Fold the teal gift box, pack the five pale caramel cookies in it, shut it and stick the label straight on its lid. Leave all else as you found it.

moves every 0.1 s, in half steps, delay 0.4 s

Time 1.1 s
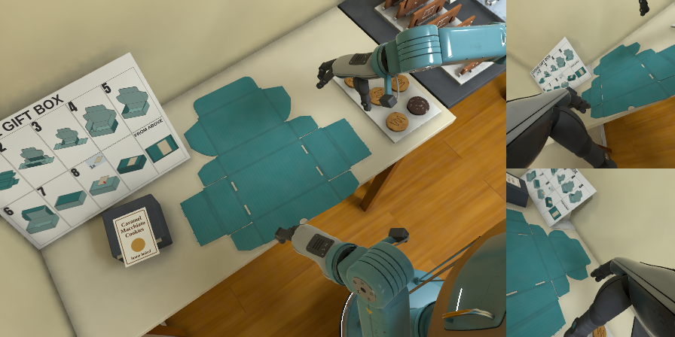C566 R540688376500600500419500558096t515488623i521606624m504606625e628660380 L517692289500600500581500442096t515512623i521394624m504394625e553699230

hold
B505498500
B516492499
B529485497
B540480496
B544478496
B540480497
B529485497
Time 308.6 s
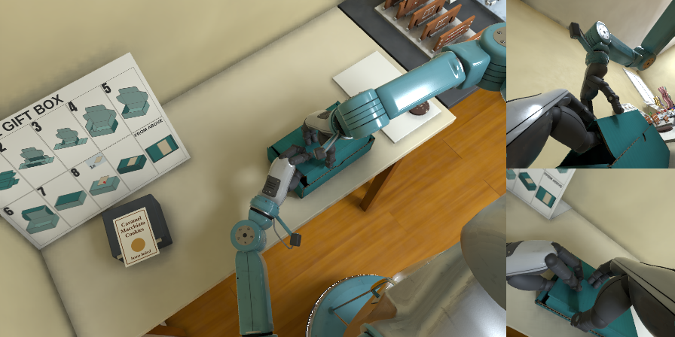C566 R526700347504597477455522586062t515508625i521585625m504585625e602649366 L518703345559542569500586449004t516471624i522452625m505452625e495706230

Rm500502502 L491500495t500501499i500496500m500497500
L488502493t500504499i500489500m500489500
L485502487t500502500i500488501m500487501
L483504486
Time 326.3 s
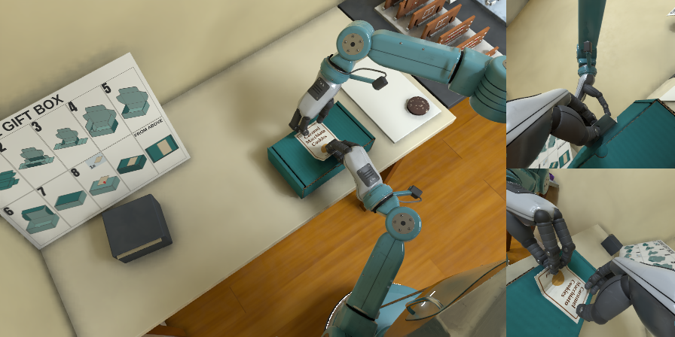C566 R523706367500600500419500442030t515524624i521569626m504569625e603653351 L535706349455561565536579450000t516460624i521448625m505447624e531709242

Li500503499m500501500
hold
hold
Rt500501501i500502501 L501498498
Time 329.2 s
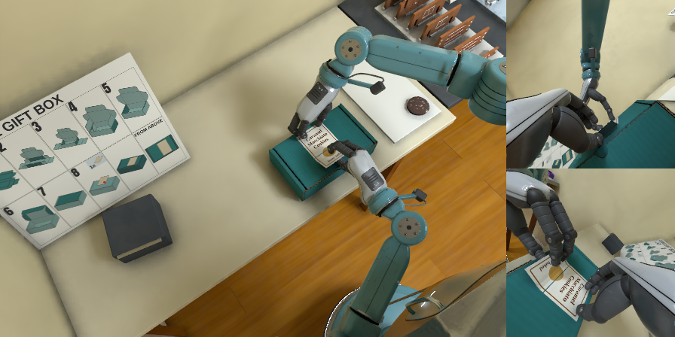C566 R522708366500600500419500442030t515524624i521569626m504569625e602653350 L537705347454561564536579450019t514472624i521438625m504438625e532710241

Ri500499500 L416484451493506496500e422482444
R504502501 L412480453491508495500
R508492496 L409478456491512495500
R513488487i500498501 L409474459491514495500
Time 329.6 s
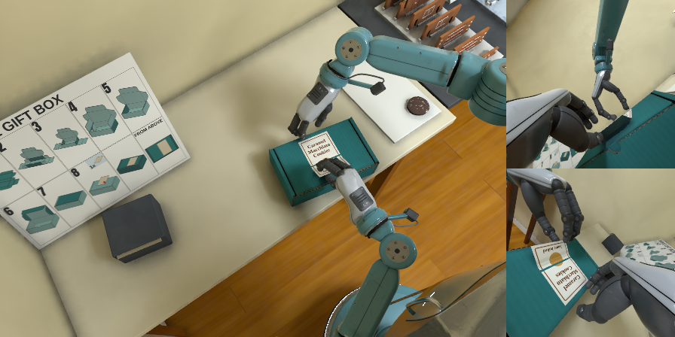C566 R522708366499600500419499442031t514524625i521571625m504569625e602654350 L528703334455564563537577449017t515470624i521438625m504438625e525710230

R518492476i500499500 L409472459491514495500
R518504476 L420476465491512495500
R510516488 L439482473494508495500
R503516497 L461488484495506496500
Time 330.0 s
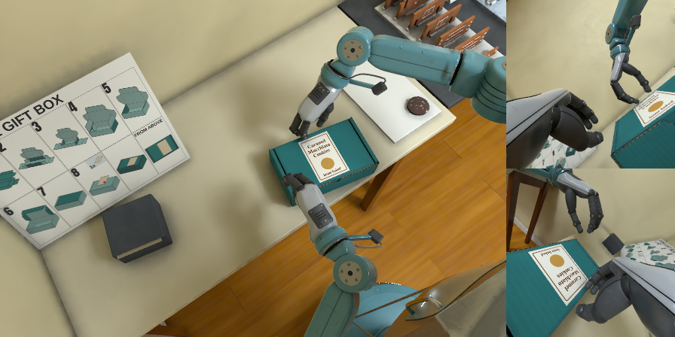C566 R524707366500600500419500442031t515524625i521570625m504569625e604654351 L509699324463569562536572441016t515469624i521438625m504438625e506704217

R500510500 L484496492
R501504498
R504494495t500501500 L499502502
R510490488
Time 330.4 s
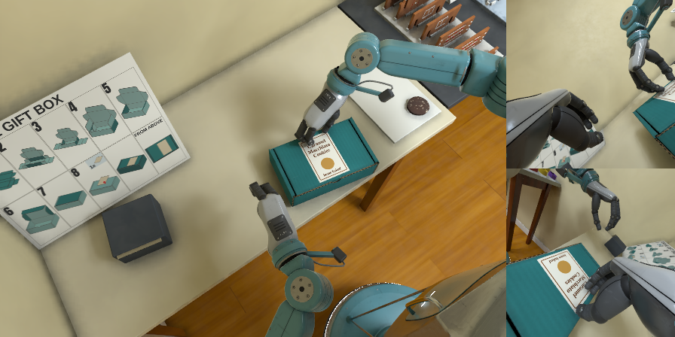C566 R526708362500600500419500442031t515524625i521569625m504569625e610655354 L494694317470574560533567434016t515469624i521438625m504438625e487688206

R518492476
R518504476
R510516488
R501516498
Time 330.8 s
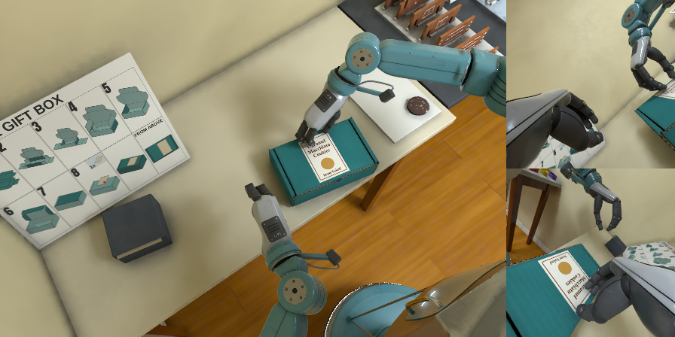C566 R526708361500600500419500442031t515524624i521569625m504569625e611655354 L492694316471575560533567433016t515469624i521438625m504438625e484684204

R500510503
R500502500
R504492495
R510486488
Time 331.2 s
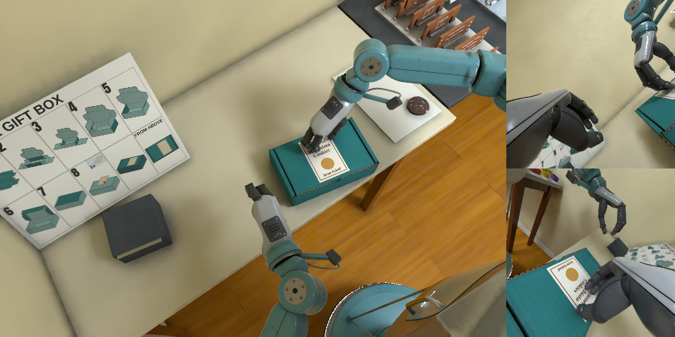C566 R529708357500600500419500442030t515525624i521569625m504569625e616657356 L492694316471574560533567433016t515469624i521438625m504438625e484684204

R518490478e525492510
R516504477
R507514488
R503518497
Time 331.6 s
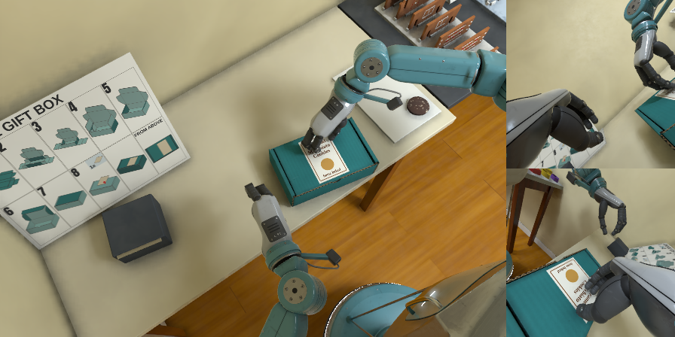C566 R530708356500600500419500442030t515525624i521569625m504569625e616657356 L492694316471575560533567433016t515469624i521438625m504438625e484685204

hold
R501500498
R504490495
R510484488
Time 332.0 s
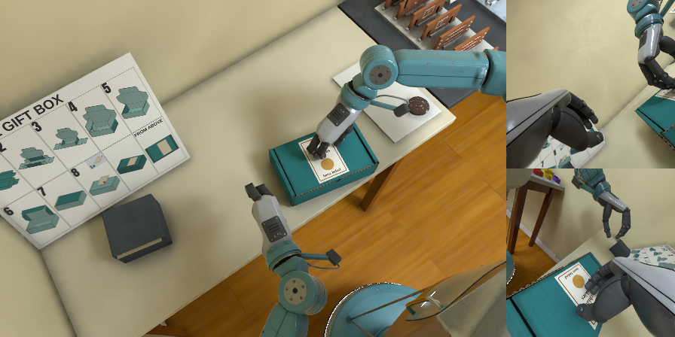C566 R532709353500600500419500442030t515525624i521569625m504569625e620657357 L492694316471575560533567433016t515469624i521438625m504438625e484684204

R518490476
R519504474
R510516488
R503516497
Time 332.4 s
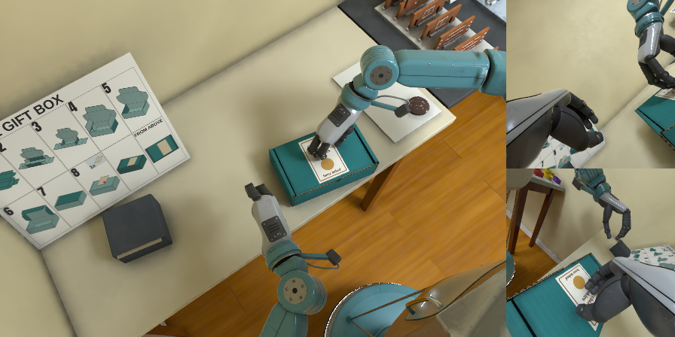C566 R533708352500600500419500442030t515525624i521569625m504569625e621657357 L492694316471575560533567433016t515469624i521438625m504438625e484684204

R500510500
hold
hold
R500508500
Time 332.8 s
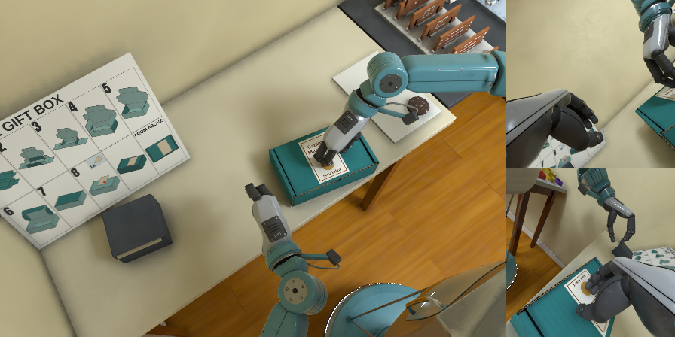C566 R536708348500600500419500442030t515525624i521569625m504569625e624657358 L492694316471574560533567433016t515469624i521438625m504438625e484684204

R499510502
R498510506500498500500
R494510511498494499500
R489510520498490499500
R484510529500488500500m500501501
R483510533502486501500
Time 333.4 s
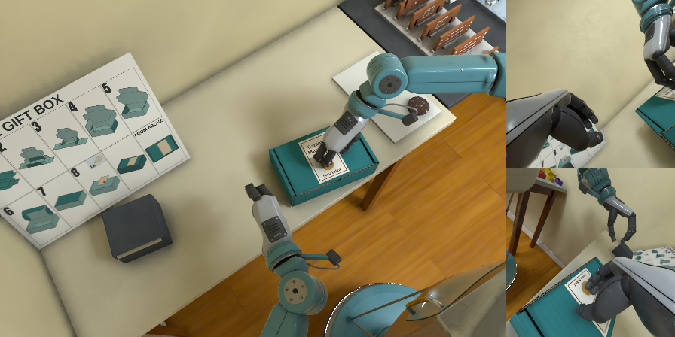C566 R536709348500600500419500442030t515524624i521569625m504569625e624658358 L493694316471574560533567433016t515469624i521438625m504438625e484684204

R483510533500484500500t496499500m499502501
R485512531500486500500t496498500
R486512530500488500500t495497500
R490512525501490498500
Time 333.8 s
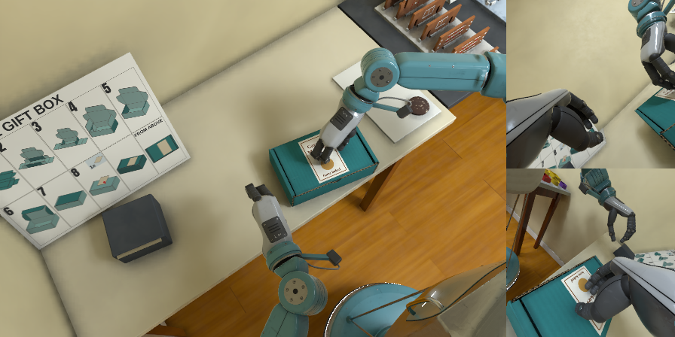C566 R534709351500600500422500438029t518525624i521569625m504568625e620658357 L493694316471574560533567433016t515469624i521438625m504438625e484684204

R493512515501492498500t495496500m500502501
R496510507t495496500
R499506507t495497501m500503502
R501498506t496497501m500503502
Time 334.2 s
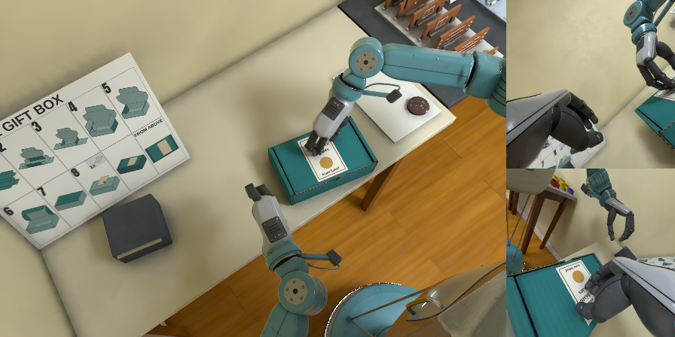C566 R530709357500600499429499429028t517526624i521569625m504569625e611657354 L493694316471574560533567433016t515469624i521438625m504438625e484684204

R500490503t499499501m500502501
R499484502t502501500
R498480499500502500500t503502500m500499499
R499486489500512500500e521492512
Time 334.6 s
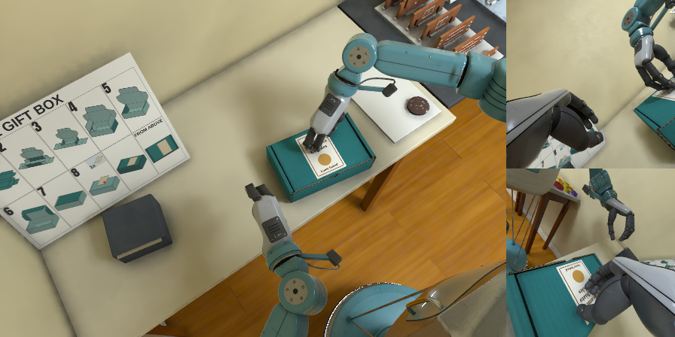C566 R529709359500600500432500427030t514524624i521570625m504569625e608656353 L493694316471574560533567433016t515469624i521438625m504438625e484684204

R498494480500524500500
R499498476500530500500m500499500
R499500473499530502500
R501502470499518502500
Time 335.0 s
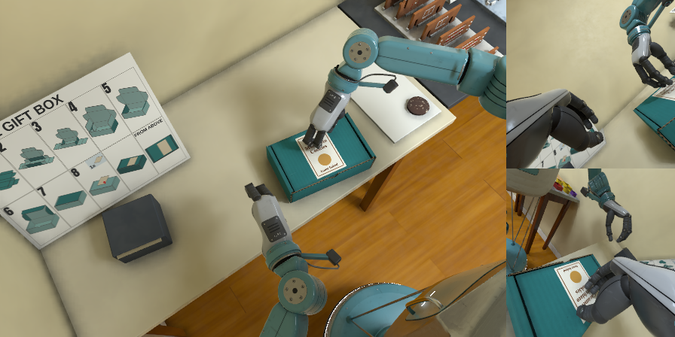C566 R529706359500600500432500427032t514523625i521570625m504571626e608654353 L492694316471574560533567433016t515469624i521438625m504438625e484684204

R504506467
R503512477
R501518493500500500500
R500518500
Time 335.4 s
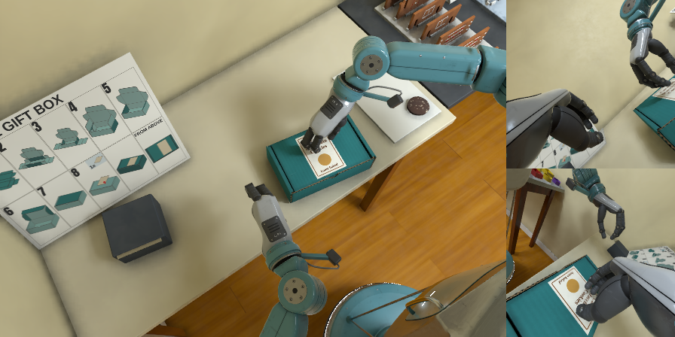C566 R529705354500600500418500442031t515524625i521570625m504569625e616655357 L492694316471574560533567433016t515469624i521438625m504438625e484684204

R500516500
R500510500
R500508500
hold
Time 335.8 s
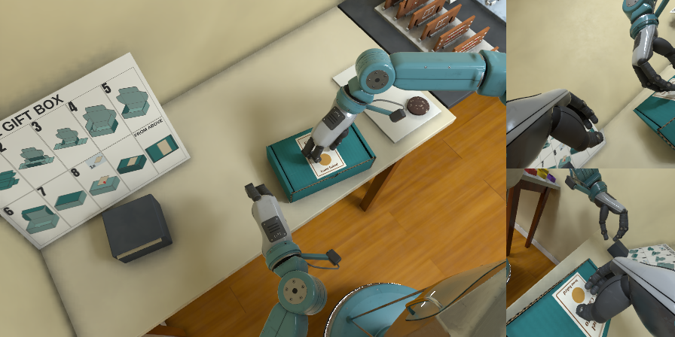C566 R529707350500600500417500444031t515524625i521570625m504569625e618656357 L492694316471574560533567433016t515469624i521438625m504438625e484684204

hold
hold
R500498500t500501499
R500490500
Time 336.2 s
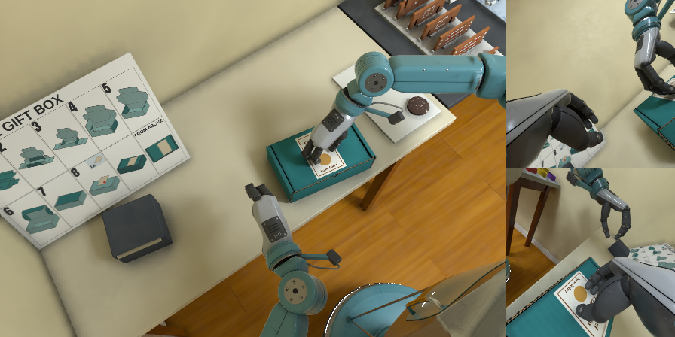C566 R529709350500600500417500444031t515524625i521570625m504569625e618657356 L492694316471574560533567433016t515469624i521438625m504438625e484684204

R501482498 L500500500
R505480491500502500500
R512488473500514500500t500500501e525488510
R518500456500524500500e537490512
R516508461500518500500
R509514479
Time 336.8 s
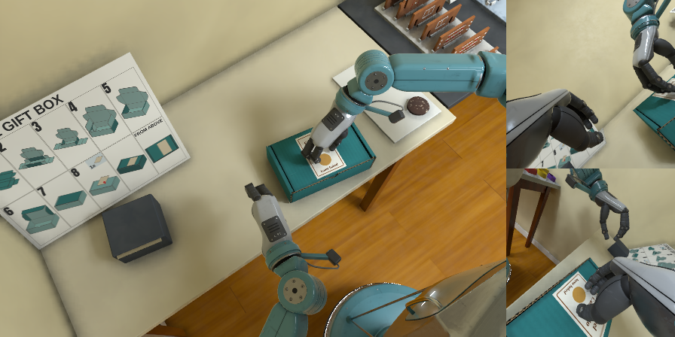C566 R529707349500600500417500444030t515525624i521570625m504569625e618656357 L492694316471575560533567433016t515469624i521438625m504438625e484685204

R504518493
R500518500
R500514500
R500508500
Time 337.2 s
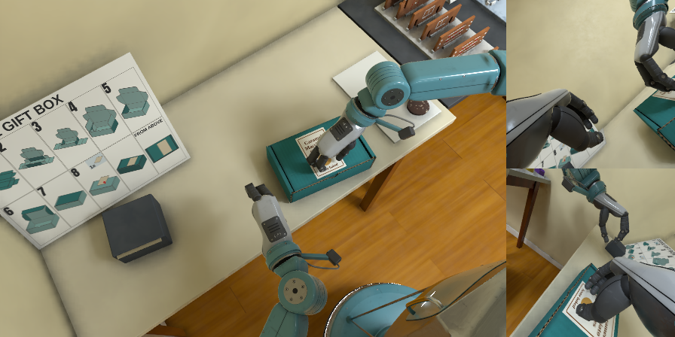C566 R533706342500600501411500455030t515525625i521570625m504569625e624655359 L493694316471574560533567433016t515469624i521438625m504438625e484684204

R500508500
R500506500t500500499
R500498500m500501500
R500486500
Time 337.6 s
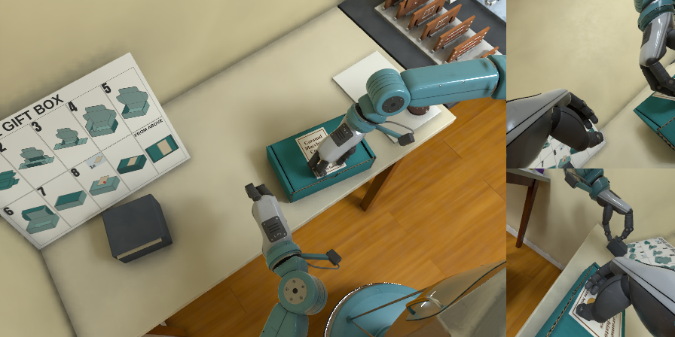C566 R533709342500600500411500455030t515524625i521570625m504569625e624656358 L493694316471575560533567433016t515469624i521438625m504438625e484684204

R500470500
R500462500
R500474500
hold
hold
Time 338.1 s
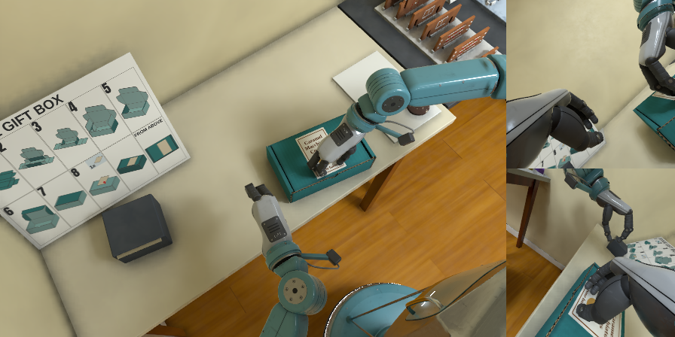C566 R533708342500600500411501455030t515525624i521570625m504569625e624656358 L492694316471575560533567433016t515469624i521438625m504438625e484684204

hold
R504466501500502500500t500493500i500506500m500506500 Lt500506500i500494500m500493500
R512436507500504500500t500488500i500512500m500512500 Lt500511500i500488500m500488500
R541438523500514500500t500483500i500516500m500516500e546462517 Lt500516500i500484500m500484500
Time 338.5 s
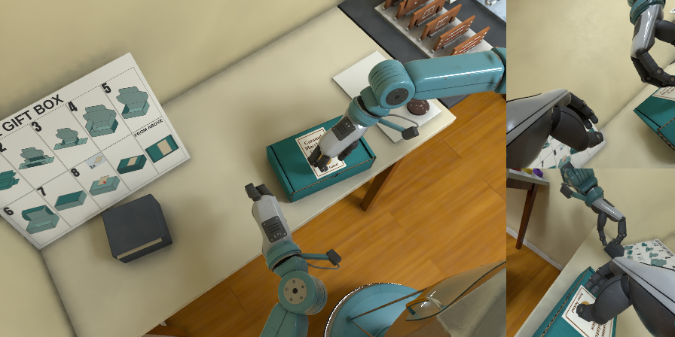C566 R533703342500600500411500455030t515525624i521570625m504570625e624654359 L492694316471575560533567433016t515469624i521438625m504438625e484684204

R572456539500524500500t500486500i500514500m500514500e581470518 Lt500517500i500482500m500483500
R591470549500532500500e604478513 Lt500517500i500484500m500484500
R596478550497534500500e607482502 Lt500511500
R596482550498534499500
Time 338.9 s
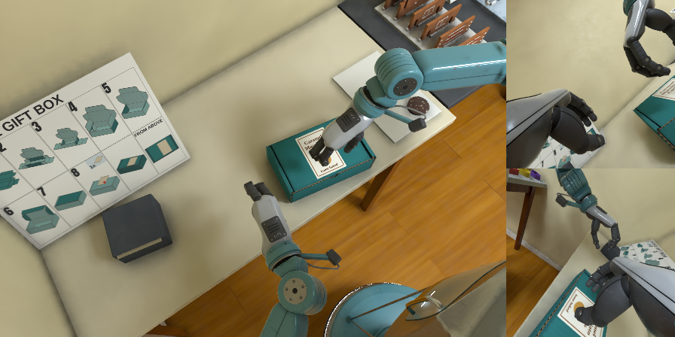C566 R535694343500600500409500457047t515516624i521578625m504578625e626650360 L492694316471574560533567433032t515477625i521430625m504429625e484684204

R596480550500532500500
R595482552500532500500
R593482551498532499500
R578486541498528499500
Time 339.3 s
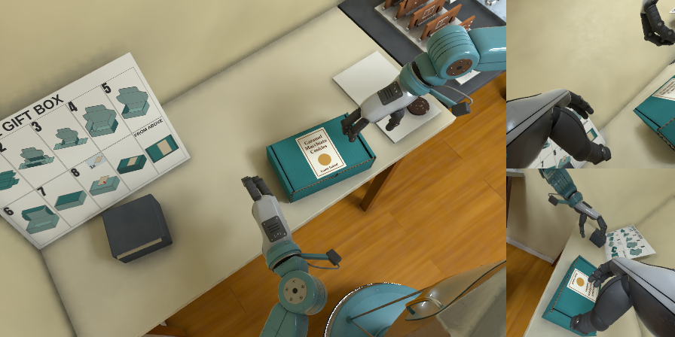C566 R555688353500600500402500480069t515505624i521589625m504589625e646645363 L492694316471574560533567433068t515495625i522412625m504412625e484685204

R555490530500520497500
R529494516501510498500
hold
hold
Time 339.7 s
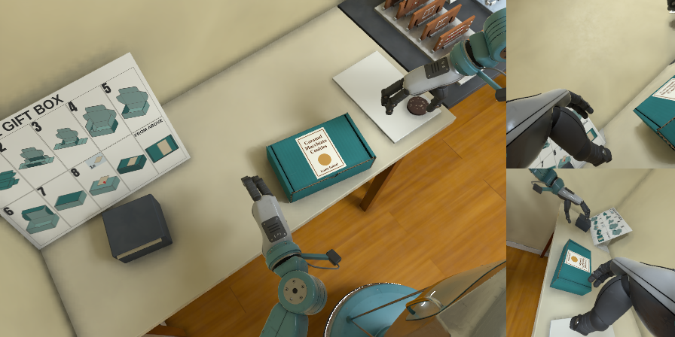C566 R573684363499600500400499502070t515505624i521589625m504589625e668642358 L492694316471574560533567433070t515496625i522411625m504411625e484684204

hold
hold
hold
hold
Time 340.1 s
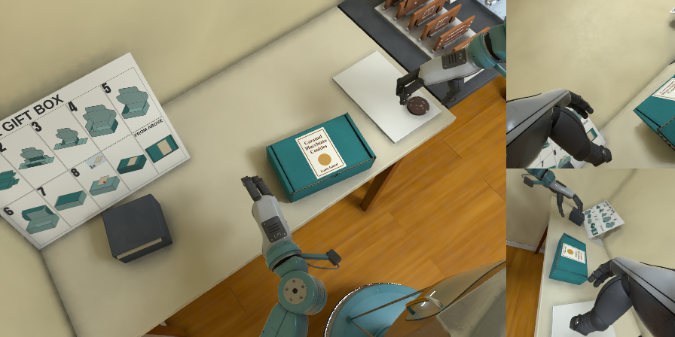C566 R580683367500600500401500511070t515505624i521589625m504589625e675641355 L492694316471575560533567433070t515496625i522411625m504411625e484684204

hold
hold
hold
hold
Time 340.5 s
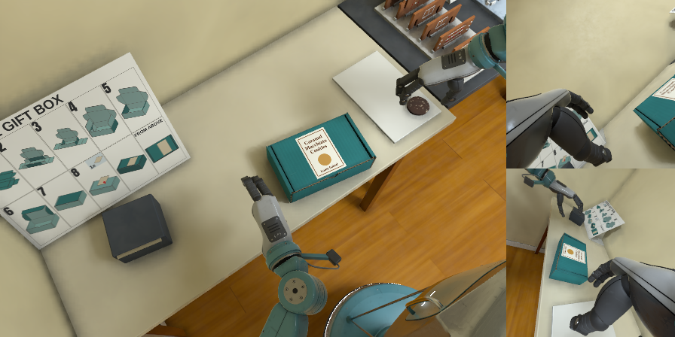C566 R580683367500600500401500511070t515505624i521589625m504589625e675641355 L492694316471575560533567433070t515496625i522411625m504411625e484684204

hold
hold
hold
hold
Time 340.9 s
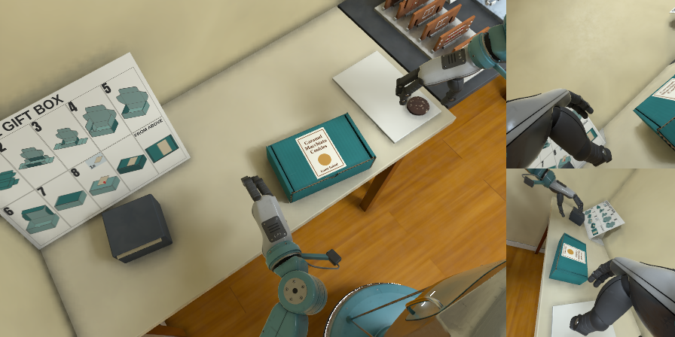C566 R580683367500600500401500511070t515505624i521589625m504589625e675641355 L492694316471575560533567433070t515496625i522411625m504411625e484684204

done
